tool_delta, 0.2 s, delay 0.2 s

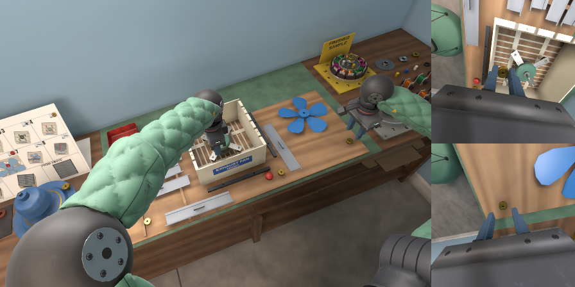R 417 797 582, 0 100 0, -34 0 94, 37. L -81 713 492, 0 100 0, -31 0 95, 23. Base. Camera 879, -9 81 58, 99 11 0

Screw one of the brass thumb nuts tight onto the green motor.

R500500500500500500500 L513537536500500449491 B500500500
